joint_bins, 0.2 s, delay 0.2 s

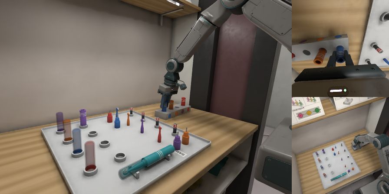R joints 3 42 5 98 -8 26 7, 648 8 68, 24 0 -97, -2 100 0, 25. Torso joints 584. Base. Camera 102 627 284, 73 -65 -21, -66 -75 3

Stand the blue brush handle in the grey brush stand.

128 128 128 129 128 127 128 94 128 128 128 128
